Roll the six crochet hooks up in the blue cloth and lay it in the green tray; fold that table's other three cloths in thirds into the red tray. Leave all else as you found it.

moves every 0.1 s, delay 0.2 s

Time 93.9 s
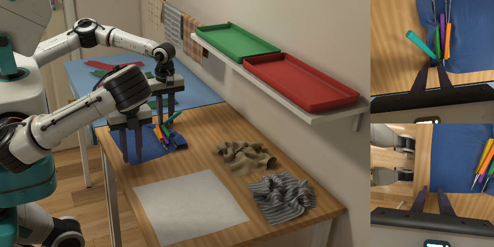C530 R460691522500600499592500540032e472596453 L483692581500600500409500459028e414616608

L500499500
hold
L500498500
L500498500
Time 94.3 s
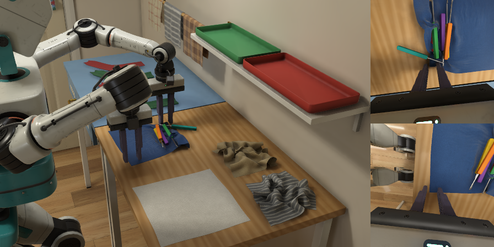C530 R460691522500600499592500540032e472596453 L483692581500600500409500459025e414616608

L500498500500500500503
L500498500
L500497500500500500504
L500497500
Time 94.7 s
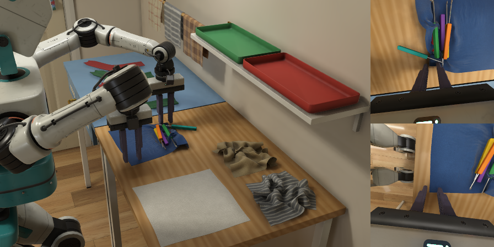C530 R460691522500600499592500540032e472596453 L483691581500600500409500459025e414616608

L500497500500500499504
L500497500
L501496500
L501496500
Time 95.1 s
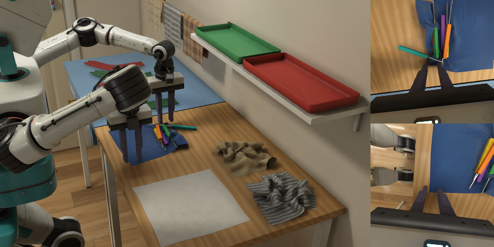C530 R460691522500600499592500540032e472596453 L483689581501600500409500459030e413615609

L500496500
L499497500
L500497500500500501504
L500496500
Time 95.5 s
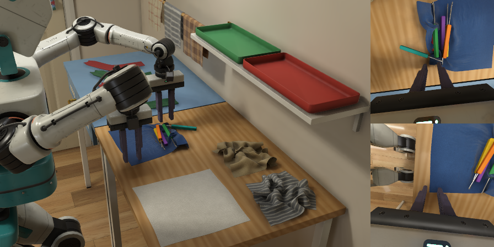C530 R460691522500600499592500540032e472596453 L483688581501600500409501459030e413614609

L500495500
L499494502
L499493504
L499491505
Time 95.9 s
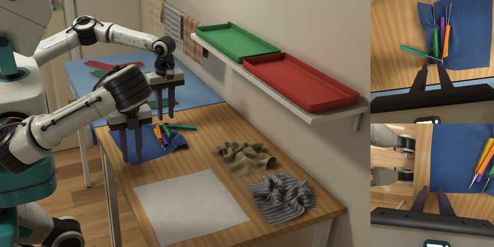C530 R460691522500600499592500540032e472596453 L483685582500600500409500459030e413614608

L498490506
L498491506
L499493505
L499494504
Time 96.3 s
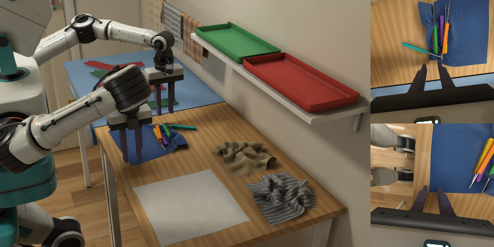C530 R460691522500600499592500540032e472596453 L483681584500600500409500459034e412612609

L499495502
hold
hold
hold
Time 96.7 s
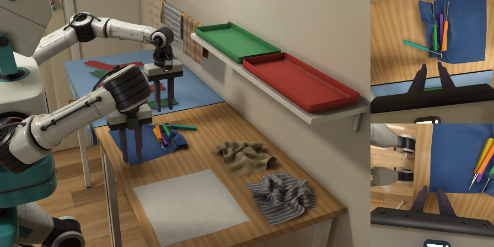C530 R460691522500600499592500540032e472596453 L482679585500600500409500459034e411611609

R502496500503500501494 L500501499500500500497
R505491500506500502500 L500501498500500500494
R508488501507500503500 L500501497
R509486501507500503500 L500501497500500500491
R509487501507500503500 L500501497
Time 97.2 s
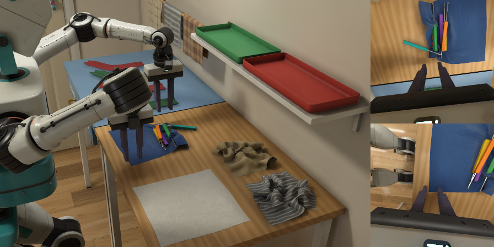C530 R462688522498600505592500540032e473597446 L482680584500600500409500459034e412611609

R510490502507500503494 L500501496500500500497
R515494507508500504500 L500502495
R519497510509500504494 L500502496500500500497
R523498512509500503500e504512492 L500502496
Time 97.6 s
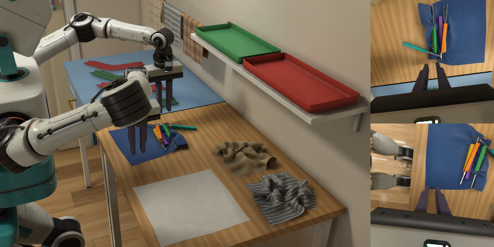C530 R466683523493598516592500540020e474601438 L482680583500600500409500459022e412611609

R525498514508500503495e504511496 L500501495
R528498516508500503500e506515499 L500501495500501500500
R529499517509500504497e506516500 L501502494
R529499516509500504500 L501502493499501500500
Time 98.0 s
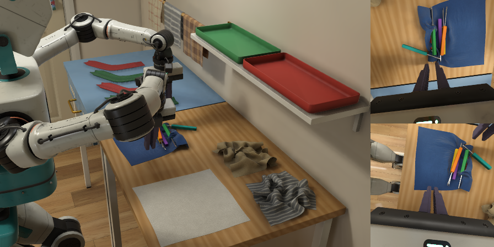C530 R477682529487595529591500541008e476607436 L482681581500600500409500459019e413611608

R528499516509500503500 L501502492499502500500
R526499516509500503500 L501502491
R525499515509501503500 L500502491500501500500
R522499514509501503500 L500502492500501500500
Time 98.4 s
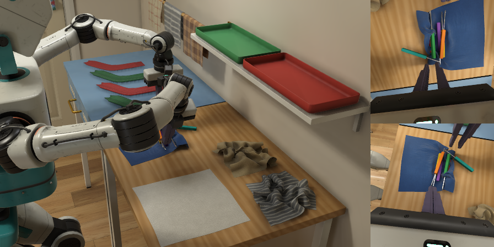C530 R489682536481589541591501541000e479615438 L483682578500600499408500462019e414612607

R518500512508500503500 L501502492500501500500
R513505509505500501500 L501502492500501500500
R507510507 L501502492500501500500
R504513506 L500502493500502500500
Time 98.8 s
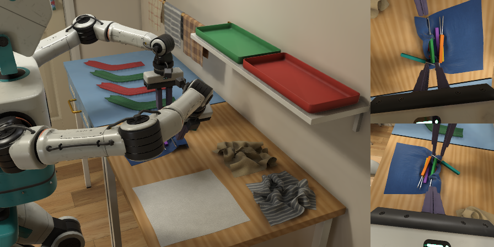C530 R498682542476582552591501541000e480621441 L483683574500600500407500463019e415612605

R503514505 L500502494
R502511503 L501502494500501499500
R501507501 L501502495500501499500
R500506500 L500504498500501500500
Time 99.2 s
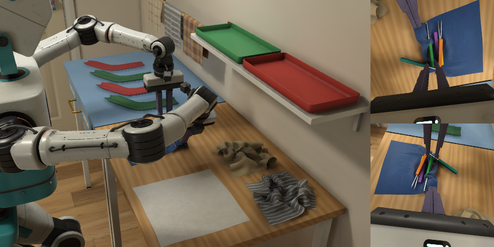C530 R500688545477582552591500541000e481624443 L483684571500600500406500465019e416612604

R500506499 L500505500
R500506500 L500505500
R500505500 L500505500
R500504500 L500505500
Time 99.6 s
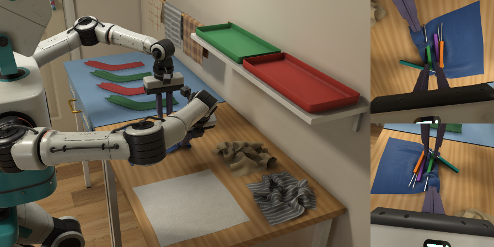C530 R500690545477582552591500541000e481626443 L484685570500600500406500466019e417613604

R500504500 L500504500
R500504500 L500503500
R500503500
hold
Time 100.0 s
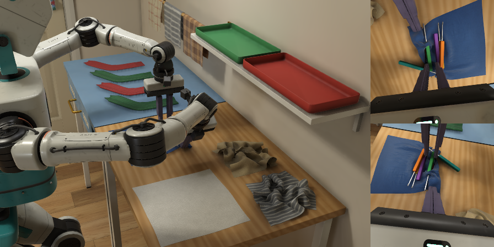C530 R500692545477582552591500541000e481626443 L484687570500600500406500466019e417614604

hold
hold
hold
hold
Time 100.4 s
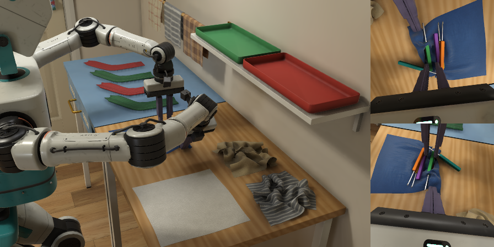C530 R500693545477582552591500541000e481627443 L484687570500600500406500466019e417614604

hold
hold
hold
hold
